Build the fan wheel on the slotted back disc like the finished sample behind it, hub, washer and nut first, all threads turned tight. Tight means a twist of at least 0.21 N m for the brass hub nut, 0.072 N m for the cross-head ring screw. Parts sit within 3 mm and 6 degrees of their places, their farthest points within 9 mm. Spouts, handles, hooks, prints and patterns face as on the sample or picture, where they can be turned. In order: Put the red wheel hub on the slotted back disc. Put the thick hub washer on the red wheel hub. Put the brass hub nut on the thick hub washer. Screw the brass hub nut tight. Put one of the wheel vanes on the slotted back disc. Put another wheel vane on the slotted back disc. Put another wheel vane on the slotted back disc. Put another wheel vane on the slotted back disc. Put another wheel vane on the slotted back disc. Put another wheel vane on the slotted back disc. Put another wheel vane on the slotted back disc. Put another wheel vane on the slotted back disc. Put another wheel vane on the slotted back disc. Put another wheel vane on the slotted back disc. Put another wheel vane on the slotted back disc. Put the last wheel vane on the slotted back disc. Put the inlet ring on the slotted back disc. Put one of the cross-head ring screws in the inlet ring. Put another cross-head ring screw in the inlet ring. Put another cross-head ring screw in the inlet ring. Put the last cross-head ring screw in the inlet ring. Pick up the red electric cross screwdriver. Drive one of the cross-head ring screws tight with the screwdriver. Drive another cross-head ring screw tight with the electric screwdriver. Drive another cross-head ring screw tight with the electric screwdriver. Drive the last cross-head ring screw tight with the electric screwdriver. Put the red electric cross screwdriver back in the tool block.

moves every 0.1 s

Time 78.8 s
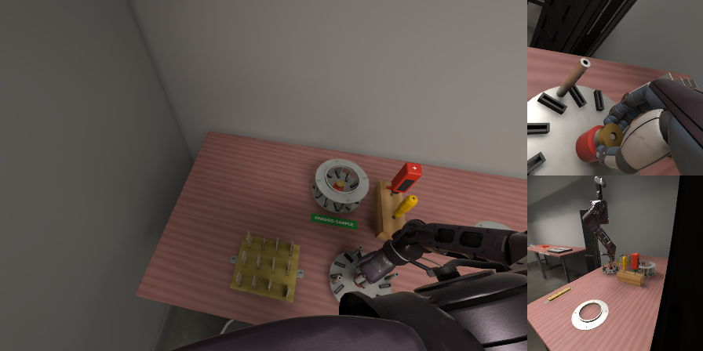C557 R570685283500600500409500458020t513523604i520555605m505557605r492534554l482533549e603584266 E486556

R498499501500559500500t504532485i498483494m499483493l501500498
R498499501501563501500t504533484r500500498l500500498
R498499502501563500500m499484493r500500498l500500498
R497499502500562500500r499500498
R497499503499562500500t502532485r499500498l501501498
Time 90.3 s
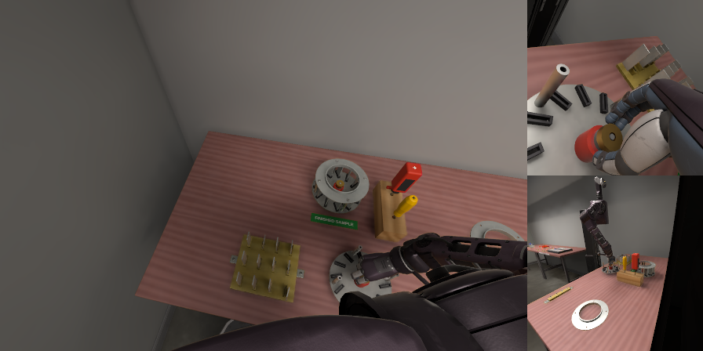C557 R570685283500600501403500476028t513519604i520559605m506559606r491533555l482533550e605582262 E486556

R501500500499448499500i500495500m500494500
R500500501499470499500t500504500i500495500
Rt500504500i500499500m500499499
Rt500504500
Rt501511497i499492498m499492497r500501499l501500499
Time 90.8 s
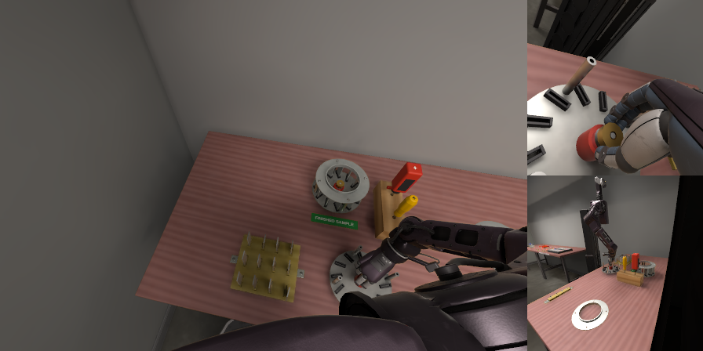C557 R570685283500600500418500443022t513523605i520558606m505558606r491533555l482533550e603585268 E486556

R499500499500504500500t502523491i498484495m499485494r500500498l501500498
R498500499500523500500t504532485i498479492m499480491r500500497
R498499499500545500500l501500498
R498499500500559501500i497481493m500482492r500500498l501500498
R498499500501564501500t506532484m500484493r500500498
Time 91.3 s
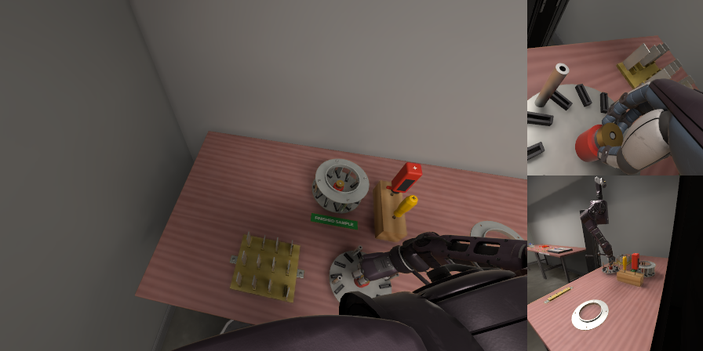C557 R570685283499600500400499497018t510524604i521554605m504554605r491533552l483533547e605582262 E486556

R497499501501564500500t507532484r500500498l500500498
R497500501500564499500
R497500501499563500500r500500498l500500498
R499499501500564500500m502487494r500501498
R500499501500564500500e468533412
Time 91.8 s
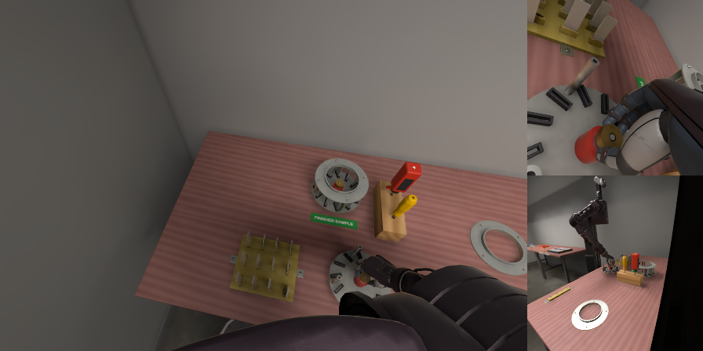C557 R569685283500600500446500584018t511522604i520553605m505553605r492534549l482533544e605586237 E486556

R500499501500565500500
R500499501500564500500t507534484r500501498l500501499
R500499501500564500500t505527490i497487495m499489495r500501499e419549441
R500499501500565499500t502510498i499496499m499496499r500499500l501500500
R500499501500557499500t502499500i500501500m499501500r500499501l500499501e422540481
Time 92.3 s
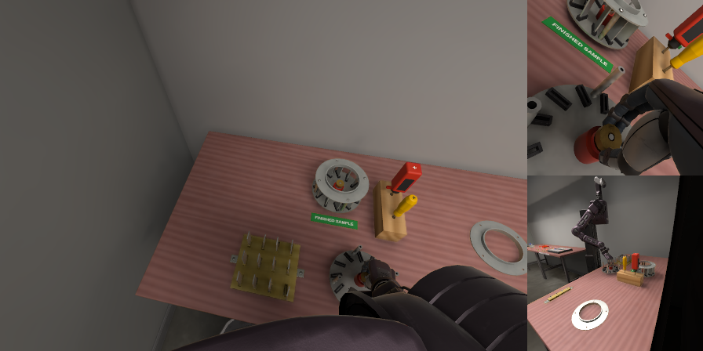C557 R570685284500600500545500589020t507522604i521554605m506555605r492534548l482534544e574607205 E486556

R499499501500518499500t503497500i500504500m500503500
R500500501500477499500t504496500i500505500m500504499e543479510
R501501499500461500500t503494500i500508500m500506499r500500503l500500502
R501501499500468501500i500505500l501500503
R498499500500476501500t502498500r500499503l501499503
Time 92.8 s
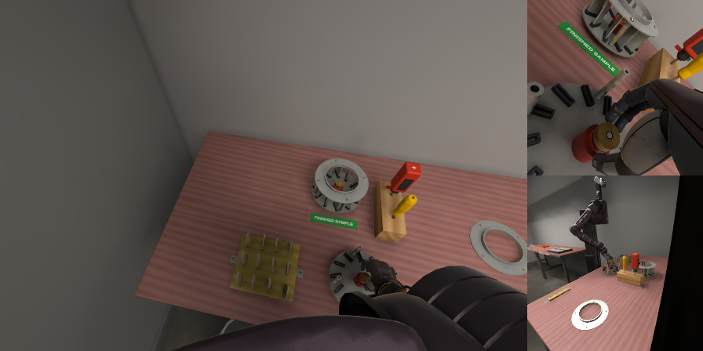C557 R570685284500600500519500598034t512515604i521562605m506562605r492533551l482533547e581603208 E486556

R496499500500478500500t501500500i499501500r500500502
R497499500500479500500t500501500r500500502l500500501
R499500500500477500500l500500501
R499500501500464500500r500500502l500500501
R499500501500449500500l500500501
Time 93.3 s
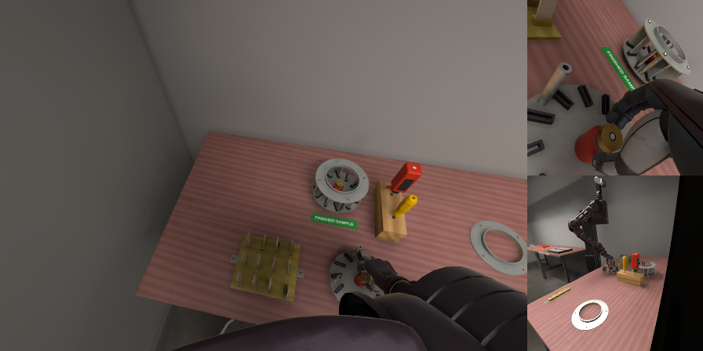C557 R570685284500600501473499596034t513516604i520562605m506563605r492533554l482532549e596594219 E486556

R499500501500440500500l500500501
R499500501499437500500
R499499501499438500500
R501498500500438499500l500501501e503486567
R502498499500437500500
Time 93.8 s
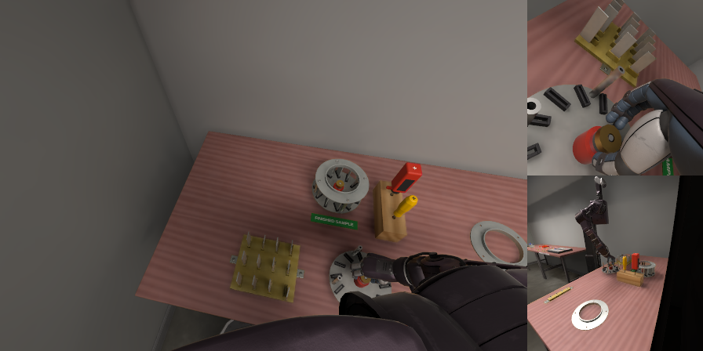C557 R569685283500600501404499527034t513516604i520562605m506563605r492533555l482533550e607582253 E486556

R501499498499437499500t500504500i500495500m500496500
R501499499499437499500
R501500501499444499500t500504500i500495500m500496500
R499500501499483499500t500503500i500495500m500496500
R497500501500526500500t500503500i500495500m500501500
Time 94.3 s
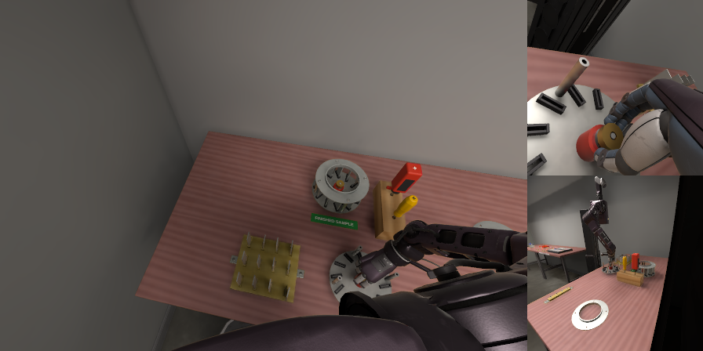C557 R570685282500600500408500460024t513520604i520556606m506558605r492533555l482533550e604584266 E486556

R497500500500555500500t500503500i500500499
R498500501500562500500t500503500
R498500502500563500500t501504499i499496499m499498499
R498500501500563500500t502518495i499489498m499491498r500501499l501500498
R497500500500563500500t504530488i498483495m499485495r500500497
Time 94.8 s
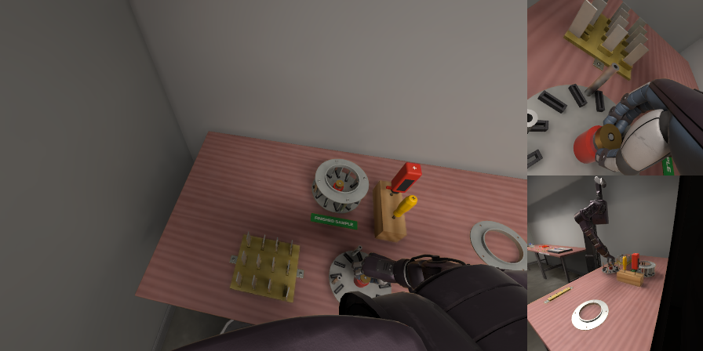C557 R569685283500600500417500556020t511521604i520554605m505555604r492534554l482533549e607581252 E486556

R499500500500564500500t505534485i497483494m500486495
R500499501501563499500t507535484i497484494r500500498l500500498e468534412
R501499501501563499500m500487495r500500498l500500498
R501499502501564499500t509533485i497483493m499486494r500500498
R501499502501563499500t507526491i498487496m499489496
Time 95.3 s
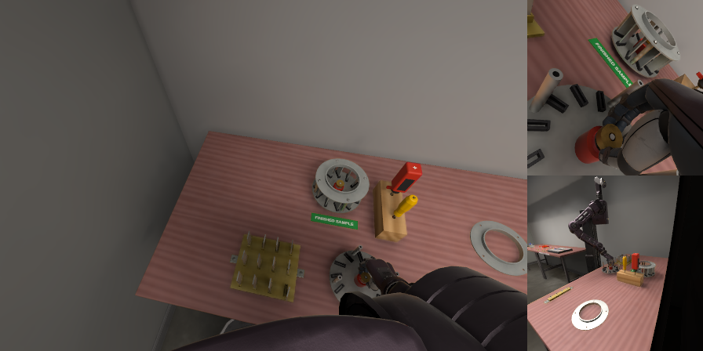C557 R570685284499600500506500600019t509523604i520554605m506555604r492533551l482533547e591597214 E486556

R501499502500563499500t502509498i499495499m500496499r500500501
R501500501500558500500t500499500i500501500m500501500l500500501e419541482
R498500501500532500500t501496500i499503500m500506501
R498500502500503499500t502494500i499505499m500507500
R499500502500484499500t504493500i499507499m500507500r500500501l500500501
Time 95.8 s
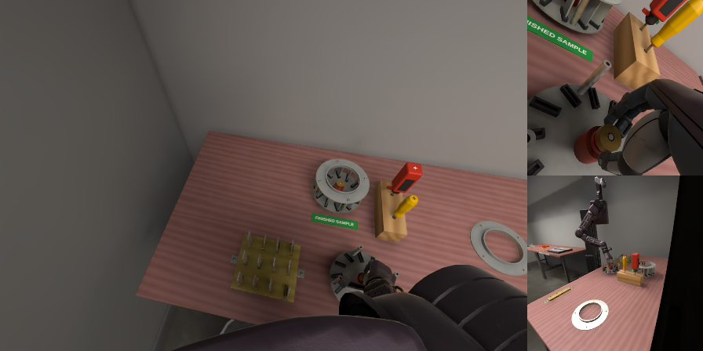C557 R571685283500600500557500582028t508519604i520558605m506560604r492533552l482533547e564612203 E486556

R499500501500479500500t505495501m500503501r500500502l500500501
R498500500500479500500t504498501i500503501m500501501r500500503l500500501e534483506
R498499500500477500500t502501501r500500502l500500501
R498500501500464500500l500500501
R498500501500449500500l500500502
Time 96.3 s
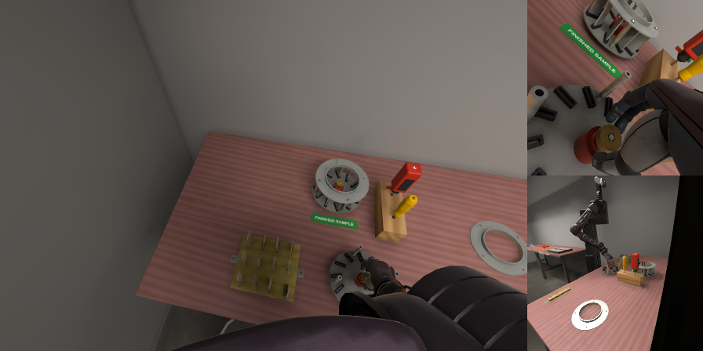C557 R570685284500600500514500599033t512516605i520562606m506562605r492533555l482533549e581603208 E486556

R499500500500440500500r500501501
R499500500500438500500
R498500501500437500500
R498499501499437500500
R499498500499437500500
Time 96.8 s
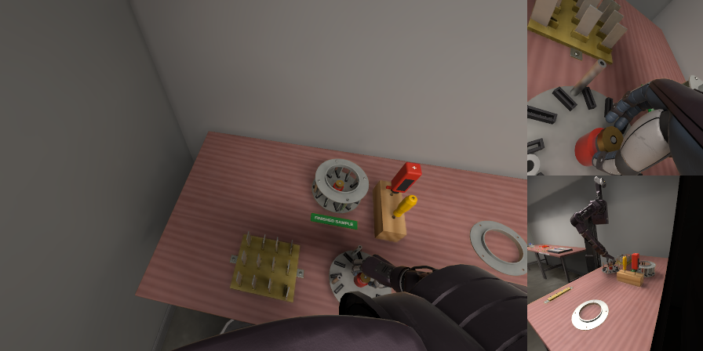C557 R569685283500600501422499563033t512517605i520562606m506562605r492534556l482533550e606585240 E486556

R502498500499437500500e504484566
R503498500500437500500
R502499498499436499500t500501500i500493500m500495500
R501499499499437499500
R501500500499441499500i500493500m500495500
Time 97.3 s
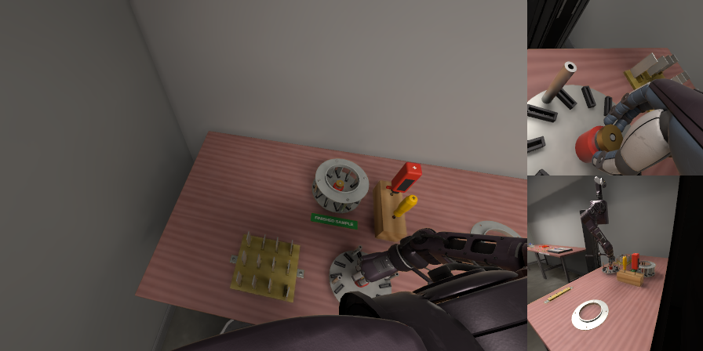C557 R570685283499600501406500466027t513517605i520556606m506558605r492534556l482533550e605583263 E486556

R500500501499460499500i500493500m500495500
R500500501t500502499i500498499m500499499
Rt501511498i499493498m499495498r500500499l500500499
Rt502522494i498488496m499490496r499500497l500500498
Rt503531487i497483493m499484493l501500498
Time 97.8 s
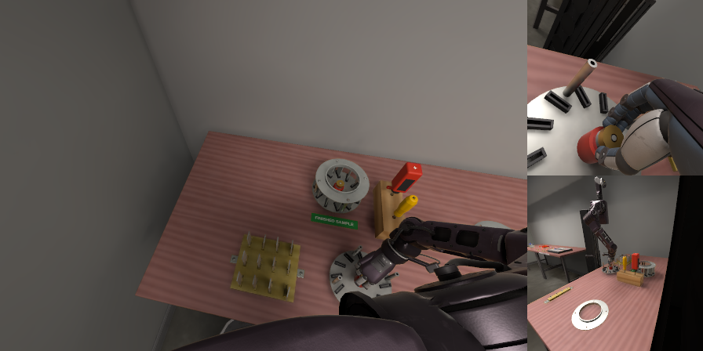C557 R570685283500600500418500443020t512523604i520553605m505557605r492534554l482533549e603585267 E486556

R499500502500513500500t504531487i497483493m500482492l501500498
R497500502500535500500t505531486i497482493m500480491r500500498l501500498
R497500502501553500500r500500498
R497499503501561500500r500500498l500500498
R498499505501556500500t505531486m498479491r500500498l500500498
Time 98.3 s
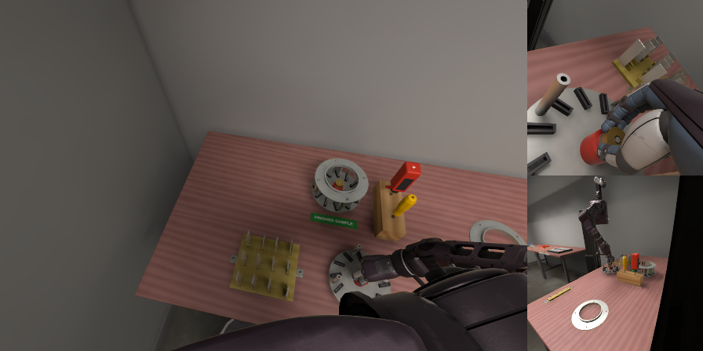C557 R569685282499600500400499506014t512525603i520547604m506557605r491534551l482533546e606582262 E486556

R499499507500541499500
R499500508501529499500i498490496m500477490r500501498l500501498
R501500510501523499500t499523488i499494498m504474487r500501498
R501501502499496500500t499522488i498490496m506480492l500501498
Rt497516491i497487494r500501498
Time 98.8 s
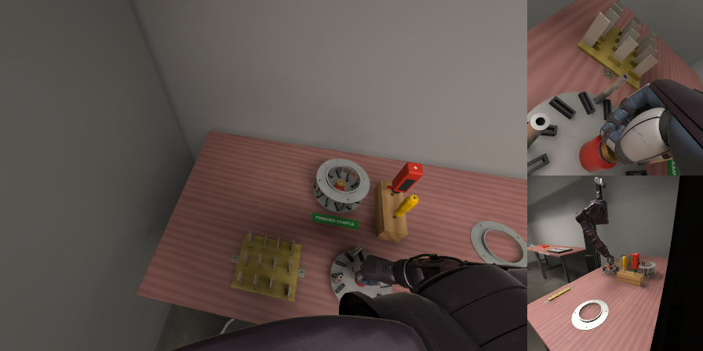C557 R569685282499600499405499532000t520541599i518545604m506550604r492535548l482534544e609581254 E486556

Ri498485494m500483492l500501499
Rt497516491i499484493m497483492r500501499
hold
R506501501501500498500t498515491
R510500504502500498500t496506497i497492496m497490495r500500501l500500501
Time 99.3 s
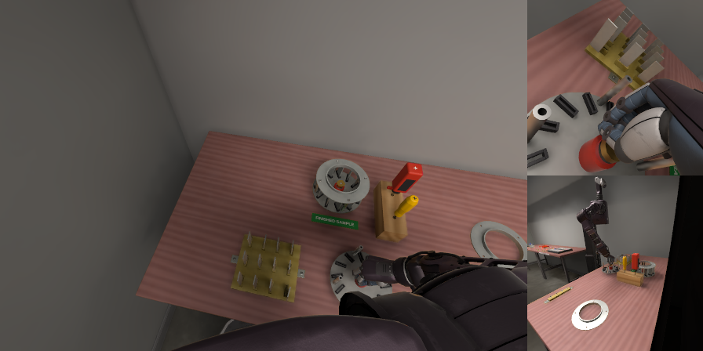C557 R569685281499600499404499529000t521542599i523546605m507550605r492536547l481535543e608581256 E486556

R513500506503500497500t493488504i497504500m499502499r500499505l501498504
R513500506t491475506i498514501m500510500r500497506
Rt490473506i500512500m499509499r500499506l501498505
R507502507t489470505i500513499m499505498
Rt493485501i499506499m498501498r500500502l500500503
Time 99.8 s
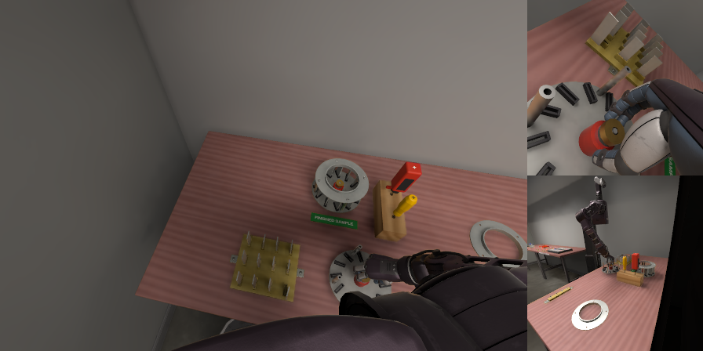C557 R572685283500600501404500529037t512515604i522564605m506566605r492534554l482533549e607580256 E486556

Rt499500500i498501499m499501499r500500501
Rt501510500i498500500r500500501l500500501
Rt501508500m500501501
Rt501505500m500501501
Rt500504500
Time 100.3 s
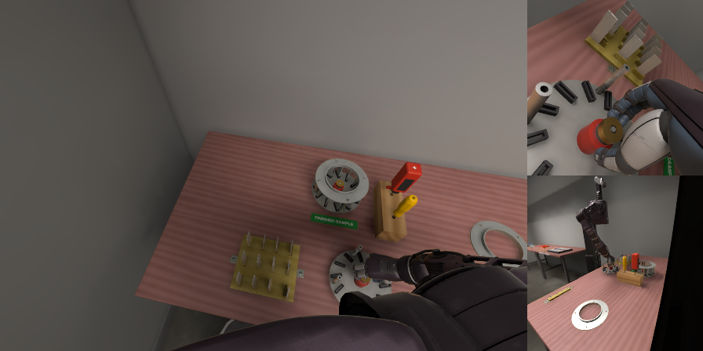C557 R572685283501600501404501529032t512521604i520566605m505567605r492534555l482533550e607580256 E486556

Ri501500500
Rt500503500
Rt500503500
Rt500503500
Rt500503500i499500500
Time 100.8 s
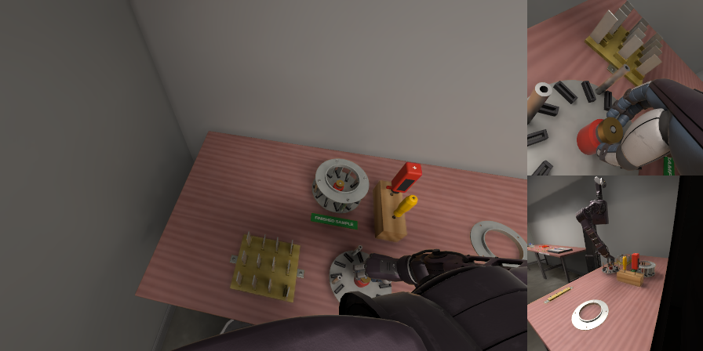C557 R572685283501600501404501529028t513526604i521566605m505567605r492534555l482533550e607580256 E486556

Rt500503500
Rt500503500
Rt500503500
Rt500503500
Rt500499500m500499500
Rt501513495i500493499m500492498r500500499l500500499
Rt503525488i499486498m500486496r500500497l500500498
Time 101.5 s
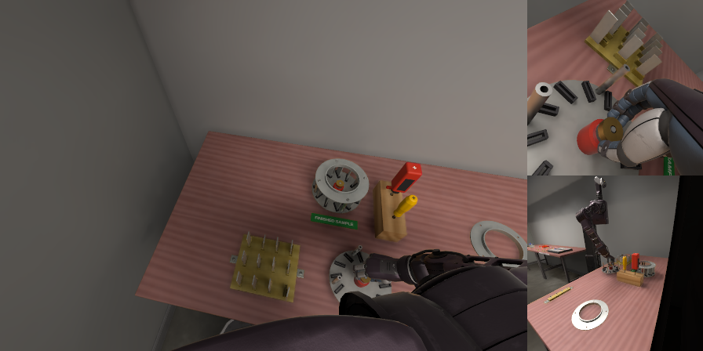C557 R572685283501600501404501529022t513530604i520565605m505565605r492534555l482533550e607580256 E486556

Rt504531483i499482497m500484495l501500498
Ri498483496l501500498
Ri498482496r500500498l501500498
Rt504530484r500500498
Rt504530483r500500498l500500498
Rr500500498l500500498
hold
R498499500500501500500r500500498l500500498
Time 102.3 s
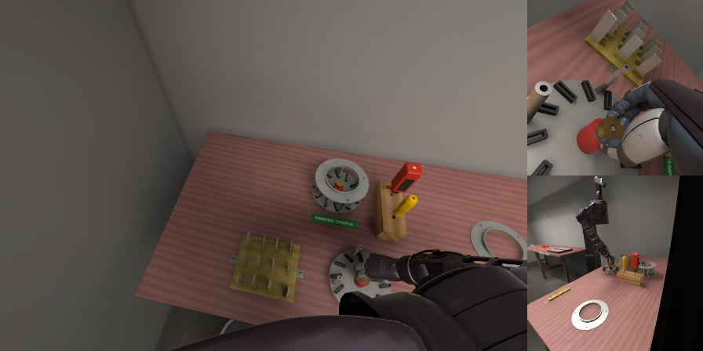C557 R572685283501600501404501529018t513532604i520564605m505561604r492534550l482533545e607580256 E486556

R498499500500506500500
R498500500500511500500
R498500500500515500500r500501499l500501499
R498499501500516500500
R498499501500516499500
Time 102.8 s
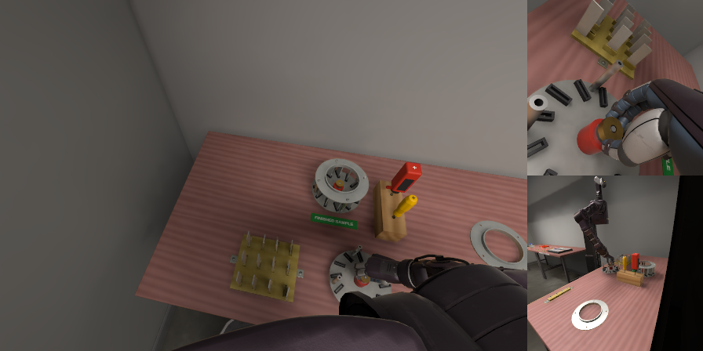C557 R571685283501600500411500545017t510532603i520563605m505562604r492534548l482534543e608581252 E486556

R498500502500516499500
R499500502501516500500t509530483r499501499l500501499
R499499502501516500500
R499499502501516500500
R499499503500516499500
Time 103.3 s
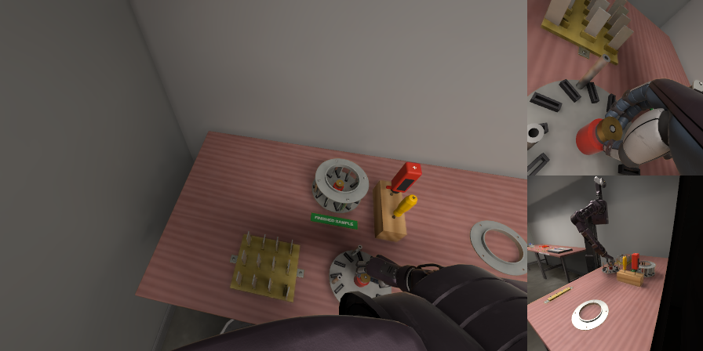C557 R571685283501600501425500567016t508533603i521562605m506561604r491535547l482535542e607583242 E486556

R499499503500512500500t512530483r500501500
R499499503500509500500
R498499502500506500500
R498499501500506499500t512530483i496482495m500493498
R498499502501506499500
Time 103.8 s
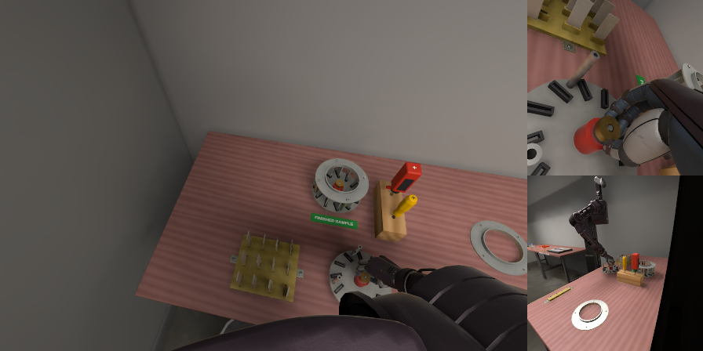C557 R572685283501600500436500577014t509533603i522563605m505557603r491536547l482535542e606585237 E486556

R498499501501505500500
R496499500500503501500t511529483m500498500
hold
hold
R494499501500519500500
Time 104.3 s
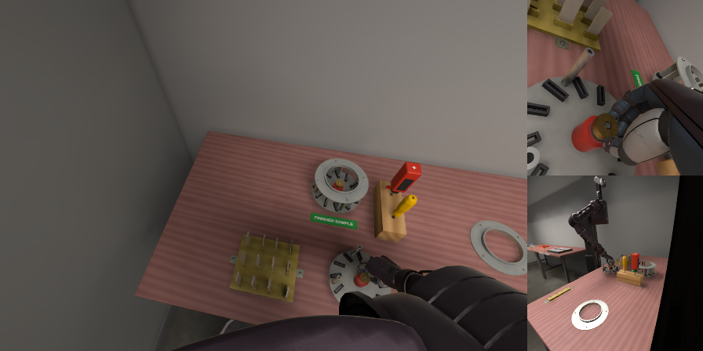C557 R572685283501600501440500580011t511534603i520563605m505554603r491536547l482535542e605585234 E486556

R494499501501538500500
R495499500501551501500t511527484m500495497e457535434
R495499501501553500500t513527484
R494499502501552501500t507525486m500494498
R493498502501552501500t507523487i499487497
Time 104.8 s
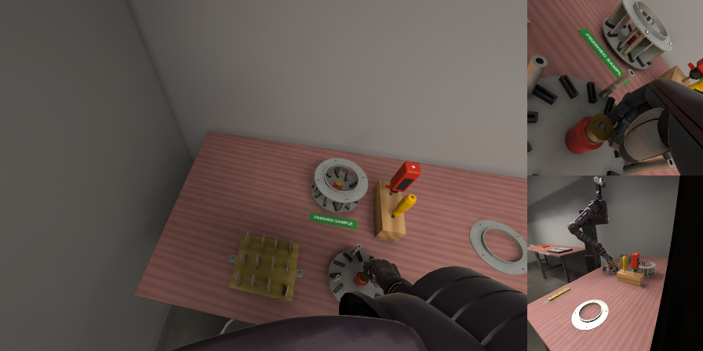C557 R572685284501600500510499600000t510543599i519555604m505551601r491536547l482535542e584600209 E486556

R493498502501552500500t506511494i500493498m500499500r500500501l500500501e421541476
R494500500500548500500t502485504i501504501m500503501r500498505l500499502e436532492
R495500499500526500500t502473507i501510502m500507502l501498505e473515500
R495500499500500500500t502468508m500507502r500498506l501498506e507498502
R493500498499484500500t502460508
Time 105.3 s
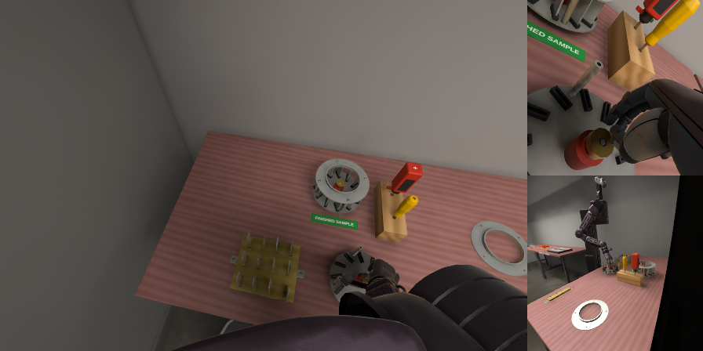C557 R572684284501600501560498580002t511545597i520560605m505560605r492534552l482533547e564611203 E486556

R490500497499479500500t503456507r500500503l500500503
R489500495499478501500t504452505i500501500
R488500493499476501500t506449504
R488501491498463501500t509450504
R488502489498449501500t513451502
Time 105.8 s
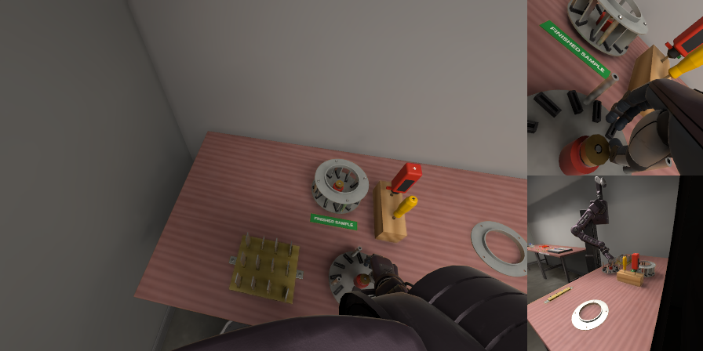C557 R571683285502600501522498597016t504533600i520562605m505562605r492534555l482533550e580603206 E486556

R490503487498440501500t518453501
R492506487498438501500t522458500
R498502498500437500500t503505500
R500501502499437500500t493523502
R502500502499437500500t492525502e515475581
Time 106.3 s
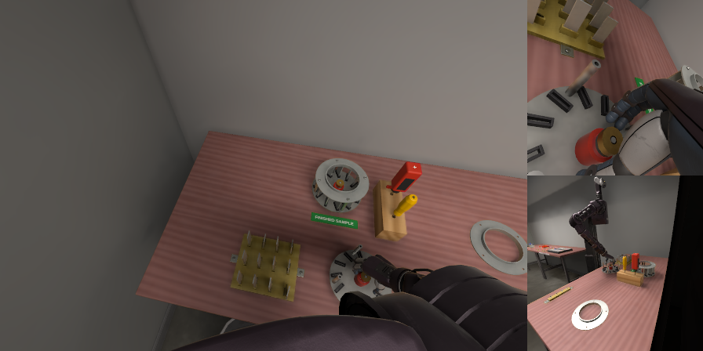C557 R569685284501600501430499571048t518501604i520562605m505562605r492534555l482533550e606585240 E486556

R503498500499437500500t495515500
R503498497498437499500t498507500
R503498497498437499500i500495500m500495500
R503499498498436498500t500504500e489510528
R503500499498444498500t500505500i500495500m500495500
